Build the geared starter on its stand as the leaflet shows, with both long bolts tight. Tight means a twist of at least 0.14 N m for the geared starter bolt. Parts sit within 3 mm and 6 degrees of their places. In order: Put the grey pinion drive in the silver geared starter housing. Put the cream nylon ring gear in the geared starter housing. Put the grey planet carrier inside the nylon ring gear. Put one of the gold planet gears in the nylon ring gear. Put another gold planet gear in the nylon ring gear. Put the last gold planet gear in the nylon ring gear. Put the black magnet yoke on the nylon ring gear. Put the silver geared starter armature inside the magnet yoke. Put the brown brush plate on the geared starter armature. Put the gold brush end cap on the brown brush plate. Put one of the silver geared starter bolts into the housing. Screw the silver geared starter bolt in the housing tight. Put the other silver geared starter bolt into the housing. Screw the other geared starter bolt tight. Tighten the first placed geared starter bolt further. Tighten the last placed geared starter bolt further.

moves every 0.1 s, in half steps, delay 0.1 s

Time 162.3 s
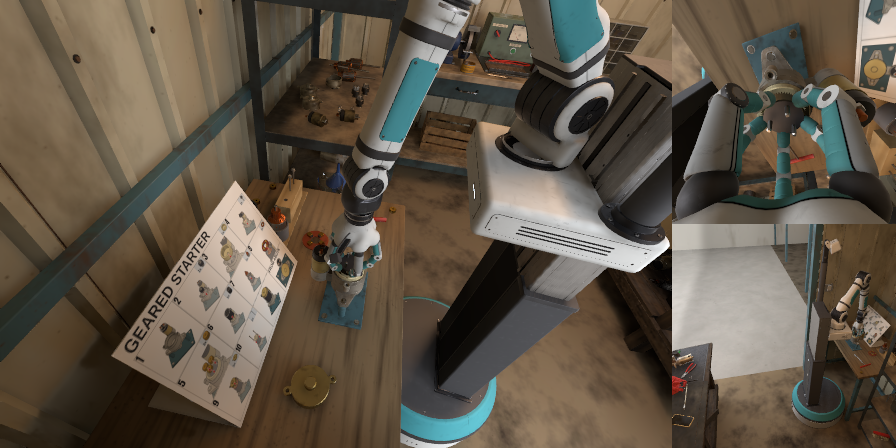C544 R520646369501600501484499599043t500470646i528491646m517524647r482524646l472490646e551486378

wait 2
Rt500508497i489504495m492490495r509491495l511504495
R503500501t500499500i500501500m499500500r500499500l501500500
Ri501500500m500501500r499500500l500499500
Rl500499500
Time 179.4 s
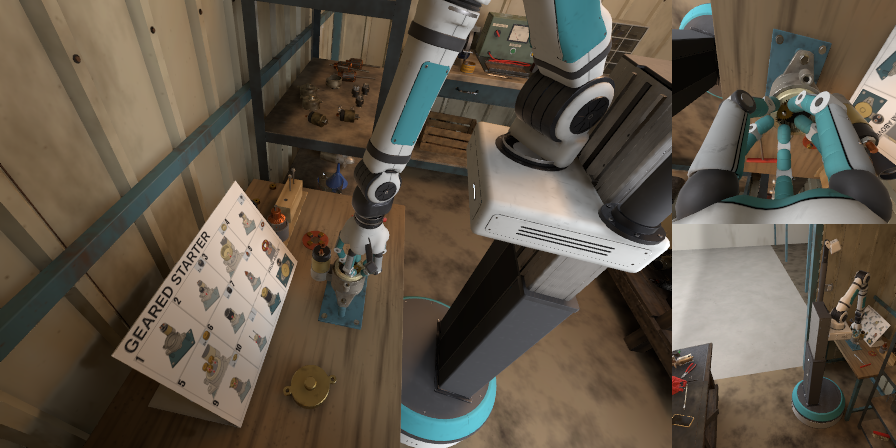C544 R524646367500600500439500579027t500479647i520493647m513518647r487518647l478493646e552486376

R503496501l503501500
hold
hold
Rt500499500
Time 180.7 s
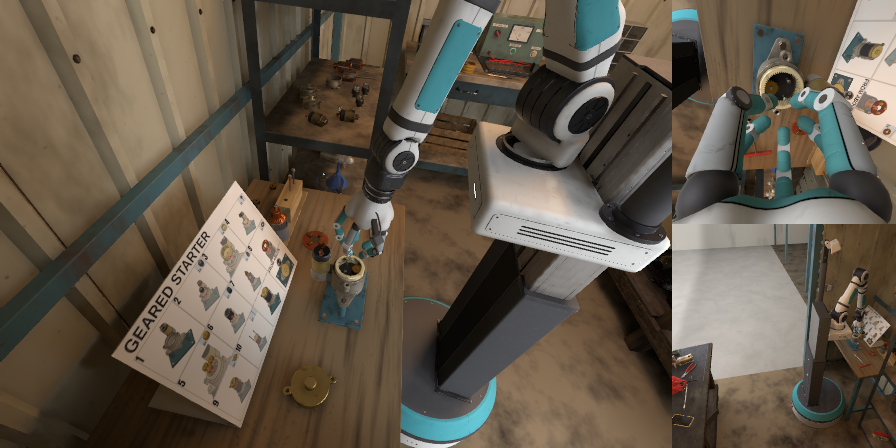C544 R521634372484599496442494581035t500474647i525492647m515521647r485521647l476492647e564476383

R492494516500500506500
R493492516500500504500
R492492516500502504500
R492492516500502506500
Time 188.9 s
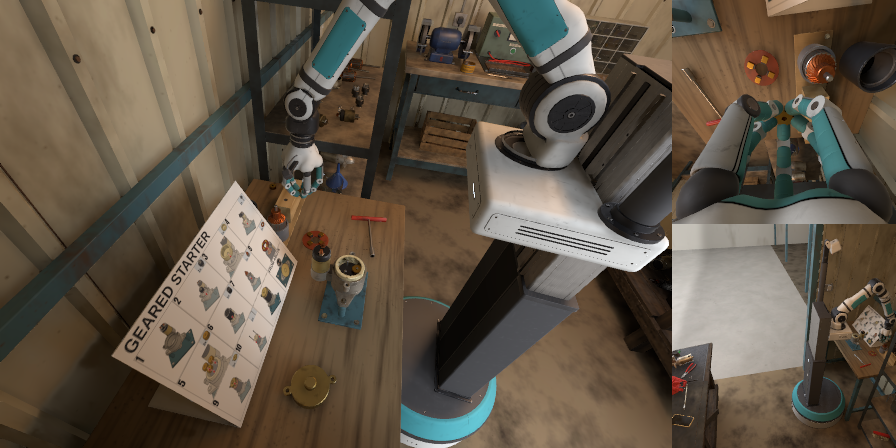C544 R488636421500600501466499594016t500484646i515495646m510513646r490513647l485495647e546490408

R569478414
R567482410
R566488406498498501500
R563494405
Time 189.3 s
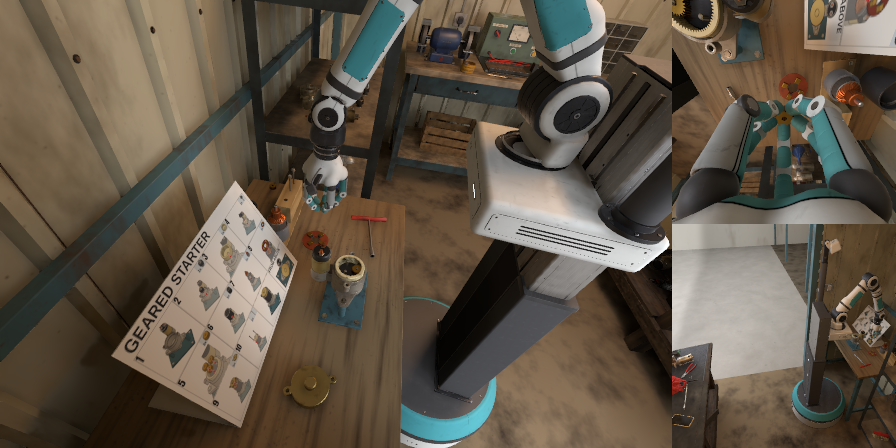C544 R503631401500600501466499594016t500484646i515495646m510513646r490513647l485495647e555481398

R557504406499498498500
R552516405
R539530421
R526542446
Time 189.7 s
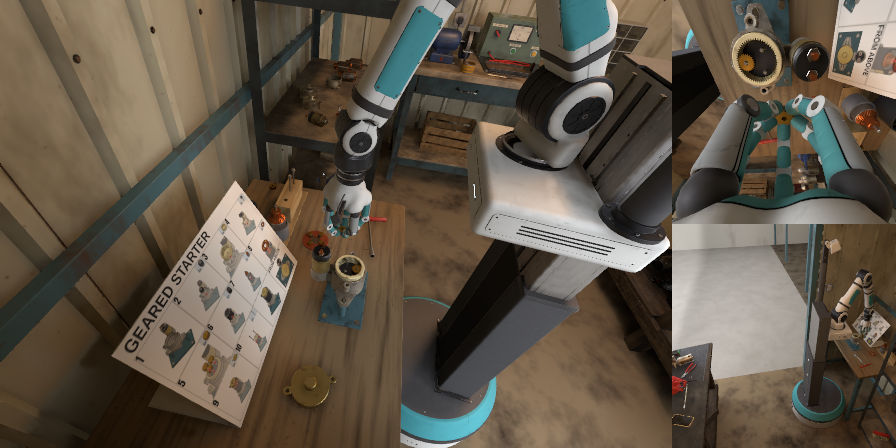C544 R515632380500600501464499593016t500484646i515495646m510513646r490513647l485495647e559478387

R513534473
hold
R503500501
R503498503498500501500t500506497i492502496r507492494
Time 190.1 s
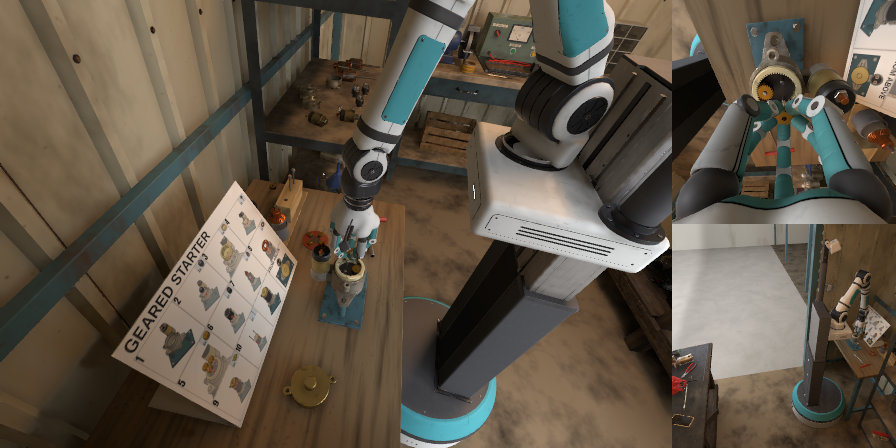C544 R518639373501600501464499593016t500484646i515495646m510513646r490513647l485495647e555482382

R503498501
hold
hold
R503508501
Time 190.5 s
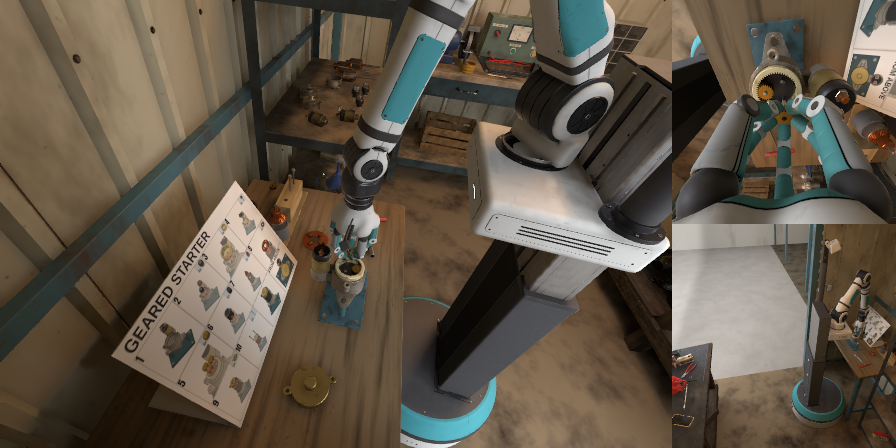C544 R519639373501600500464500593016t500484646i516495646m510513646r491513647l485495646e555482382

R503522501
R502528499
R502524499
R503518501
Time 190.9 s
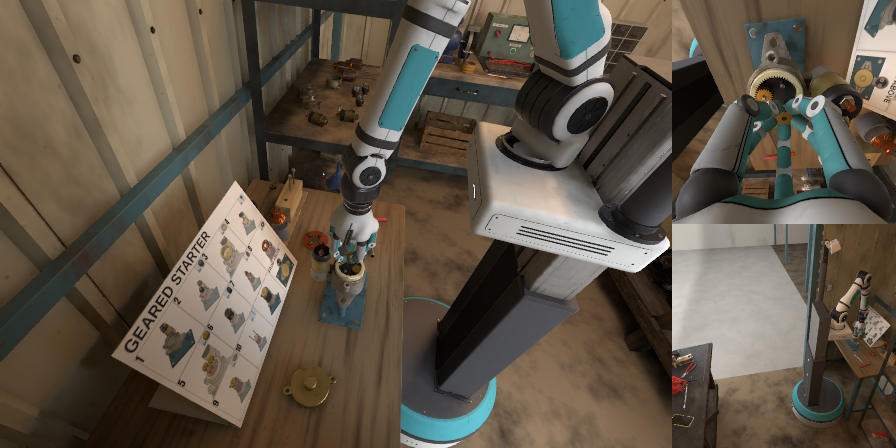C544 R518644372501600500464500593016t500484646i516495646m510513646r491513647l485495646e551485381

R503512501
hold
hold
Rt500504498i494502497m497495497r504495497l506502497
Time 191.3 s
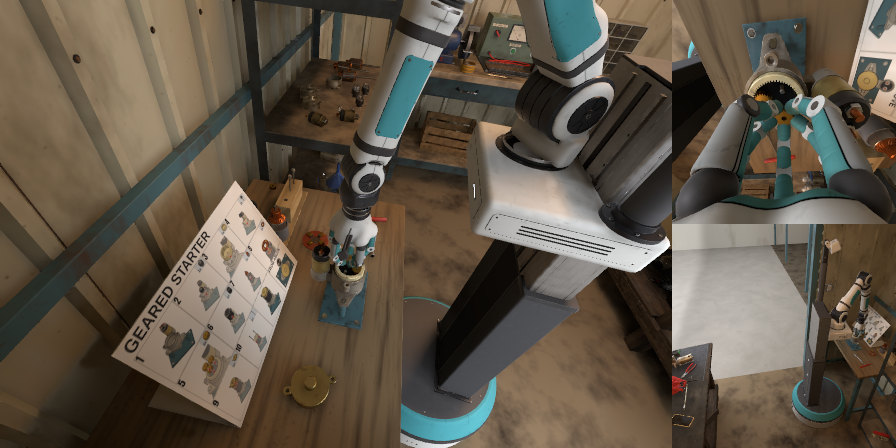C544 R518646373501600500464500593016t500484646i516495646m510513646r491513646l485495646e550486380

R503504501t500501499i499500499m499499499r501499499l501501499
Rt500499500i501500500m500501500r500501500l499500500
Rm501501500r499501500
Ri501500500l499500500
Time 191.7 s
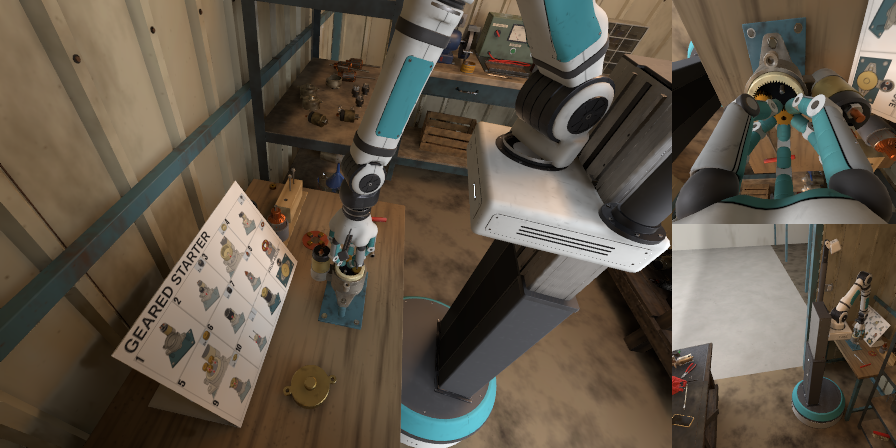C544 R518646373500600501464500593017t500482647i517494647m510513646r490513646l484494647e550486380

Rt500500499m501502501r499502501
Rt500497499i503499499m503504501r497504501l497499499
Rm504505501r497505501
Rt500497500r496505502l498499500
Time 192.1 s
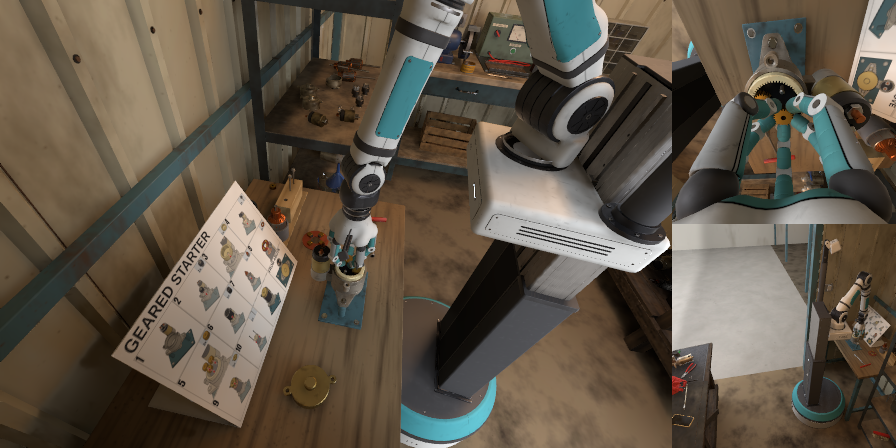C544 R518646372500600501464500593019t500481646i518494646m510514645r490513645l482494647e550487380

Rt500499500m504505502r496505502
hold
Rt500501500i500500501m504505503r496505503
Rr496505503
R501500502
Rr496505503
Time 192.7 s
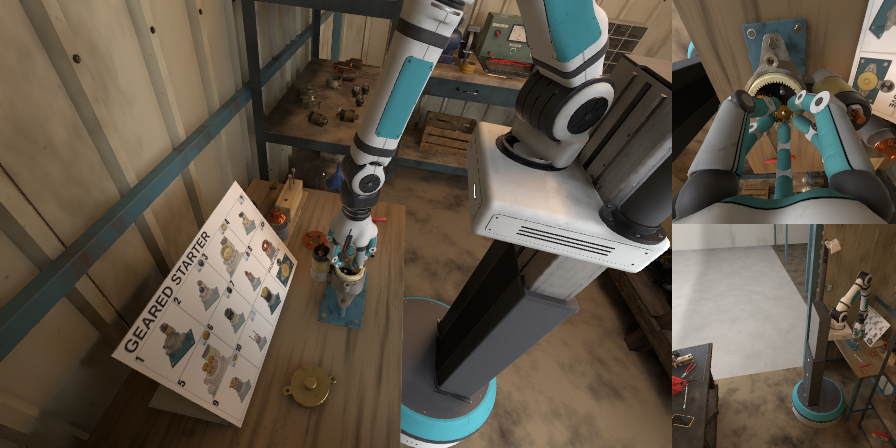C544 R518646372500600500464500593025t500479646i520493647m512517645r488516645l480493647e550487380

R501500502m504504503
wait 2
R504478505499500503500t500499500i501500499m503504502r497505502l499500500
R502458510497500508500t500495500i504499500m506508502r494508502l495499500
R501454530495500519500m502503500r498503500
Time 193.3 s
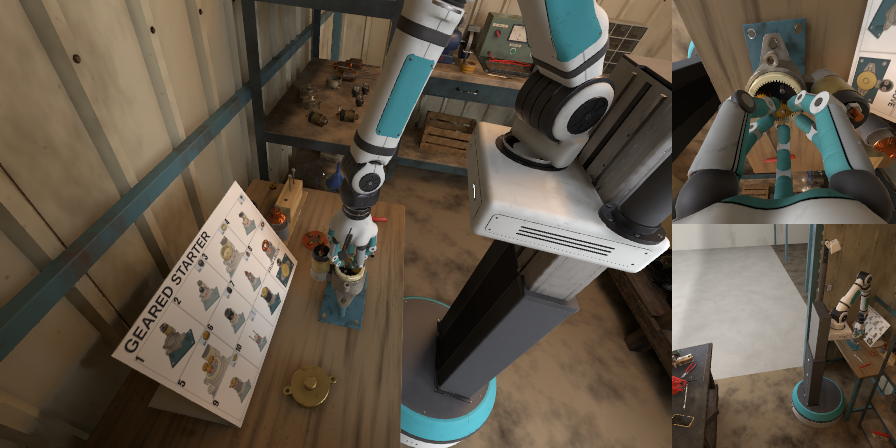C544 R518644373500600500464500593030t500479646i520493647m515519647r486519647l480493647e551485381

R500462554494502528500i504499500m499500499r500500499
R495474578498502531500r502498499
R488482593502502532500i501500500
R482486604505502524500
